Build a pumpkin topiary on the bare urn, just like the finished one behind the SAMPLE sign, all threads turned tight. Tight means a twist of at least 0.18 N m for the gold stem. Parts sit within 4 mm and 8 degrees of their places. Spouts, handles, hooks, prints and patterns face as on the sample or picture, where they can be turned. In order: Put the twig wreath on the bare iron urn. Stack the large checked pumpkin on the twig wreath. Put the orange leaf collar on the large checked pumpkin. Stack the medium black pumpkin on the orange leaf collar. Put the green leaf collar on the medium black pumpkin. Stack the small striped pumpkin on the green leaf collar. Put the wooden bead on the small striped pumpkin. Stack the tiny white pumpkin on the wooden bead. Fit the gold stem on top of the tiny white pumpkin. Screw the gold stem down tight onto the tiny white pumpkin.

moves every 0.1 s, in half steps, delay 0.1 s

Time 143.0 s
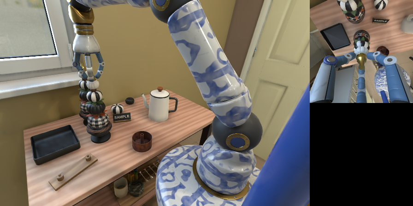C528 R440551393500600500599500490032t500475647i521512646m480512646e507490347

R500498500500394500500i501500500
R500498500501392502500
R500500500501392502500
R500500500500392500500
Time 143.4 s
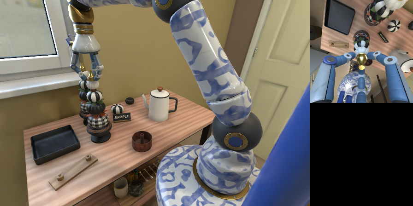C528 R440551394500600500579500561034t500475647i521512647m479513646e509490350

R500500500500392500500
R500500500500394500500
R502498499501392502500
R500498500501392502500
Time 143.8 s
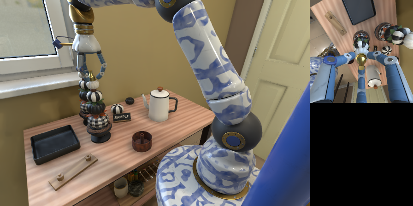C528 R440551393500600500512500599034t500474647i522512647m479513646e510490352

R501500502500392500500
R500500500500392500500
R500500500500392500500
R500498500502394499500
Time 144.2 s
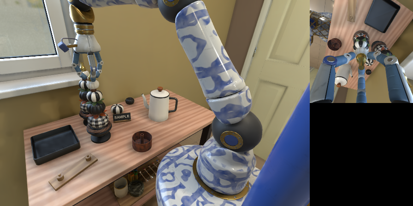C528 R440551393500600500437500578034t500474647i522512647m479513646e512490355

R500500500502394499500
R500500500500394500500
R501500502500392500500e510502520
R500500500501392502500
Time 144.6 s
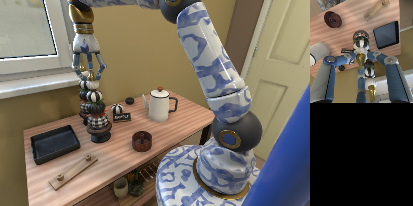C528 R440551393500600500401500511034t500474647i522512647m479513646e513490358

R500500500500392500500
R500500500500392500500
R500500500500394500500
R503500500500394500500
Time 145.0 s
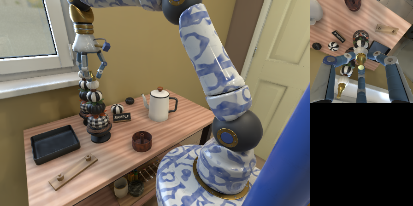C528 R440551393500600500423500436034t500474647i522512647m479513646e514491361

R502500499500392500500
R500500500501392502500
R500498500501394502500
R500498500500394500500
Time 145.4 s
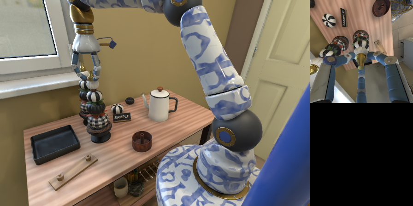C528 R440551393500600500492500400034t500474647i522512647m479513646e516492364

R500500500500392500500
R500500500500394500500t500503500i498499500m502499500
R500500500501406502500t500508500i493496500m506496500
R500500500501422502500t500505500i497498500m503498500
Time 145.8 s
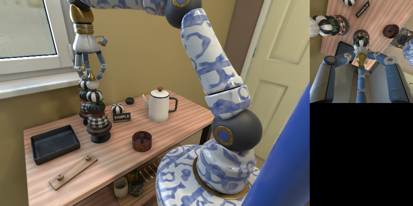C528 R440551393501600500565499424033t500475647i521512647m479513646e517493368

R500500500500456500500t500504498i494496497m506496498
R500500500500488500500t500508496i489494494m511493495
R500502500500504500500t500512495i485492493m515491493
R502502499500510500500
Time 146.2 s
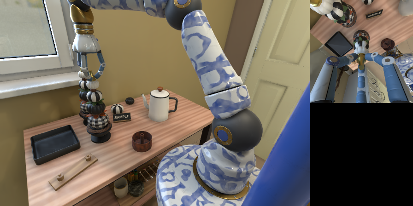C528 R440551394500600500587500451020t500481645i516509645m485509645e517494369

R500508500500518500500m512493494
R500514500500526500500
R500522500500532500500
R500528500499540498500
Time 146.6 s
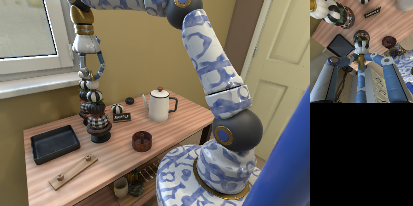C528 R440552393500600500581500441018t500482645i515508645m486508645e517494369

R500526500499558498500
R498526501499576498500
R498526501499586498500
R498526501497588497500
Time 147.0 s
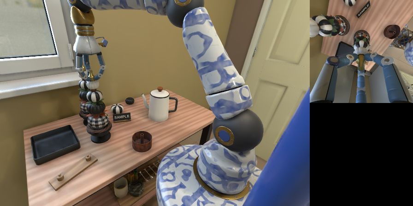C528 R440552393499600501551501414018t500482645i514507644m485508644e517493367

R498526501497588497500
R498526501499588498500
R500526500499588498500
R498526501497582500500
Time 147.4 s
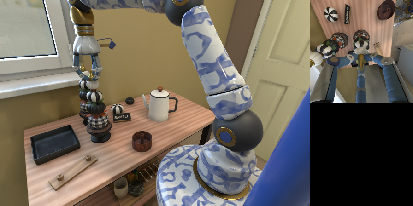C528 R440552393500600501490501401018t500482645i514508644m485508644e516492364

R498526501496552498500
R498524501497520497500
hold
hold
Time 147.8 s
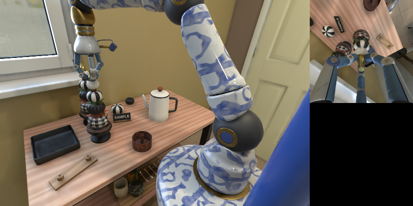C528 R440552393499600500453499412018t500482645i514508644m485508644e515491362

R500526500499544498500
R500526500499588498500
R498524501499604498500
R498524501497606497500
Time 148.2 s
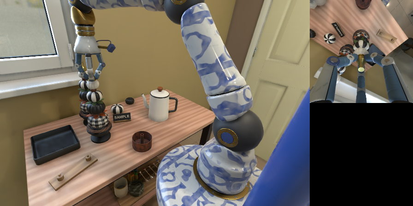C528 R440552393499600500428499430018t500483645i514508644m485508644e515491361

R498524501497608497500
R498524501497608497500
R498524501499606498500
R498524501499600498500
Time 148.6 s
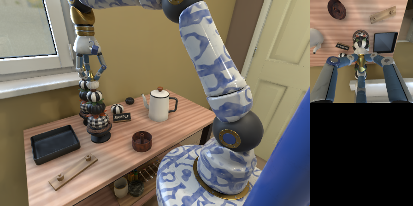C528 R440552393499600500400499500018t500483645i514508644m485509644e513490358

R498524501499564498500
hold
R498524501499506498500
hold
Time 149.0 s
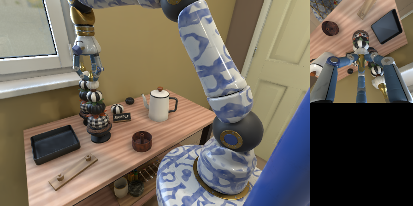C528 R440552393499600501411499546018t500483645i514508644m485509644e513490356

hold
R498524501497542497500
R498524501497586497500
R498524501497604497500
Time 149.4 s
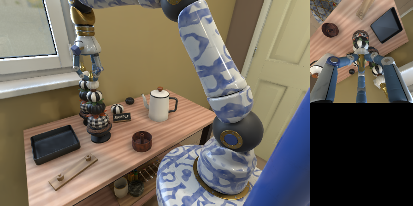C528 R440552393499600501417499556018t500483645i515508644m485509644e512490356

R498524501499606498500
R498524501497608500500
R500524500497608500500
R498524501497606497500
